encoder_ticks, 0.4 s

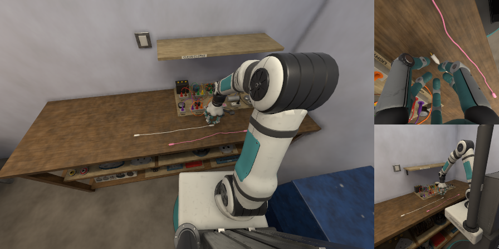R joints 0 17 118 2 45 -99, 514 6 72, 0 3 -100, -13 99 3, 38, tips 0 -37 147, 18 -6 147, 13 18 147, -13 18 147, -17 -6 147. Torso joints 587. Base. Camera 14 185 723, 58 -2 -81, -3 -100 0
2051,2238,3392,2073,2563,920,38,0,-37,147,18,-6,147,13,18,147,-13,18,147,-17,-6,147,587,0,0,2048

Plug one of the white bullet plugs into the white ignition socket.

2047,2265,3403,2074,2523,925,38,0,-37,147,17,-6,147,13,18,147,-13,18,147,-17,-6,147,587,0,0,2048
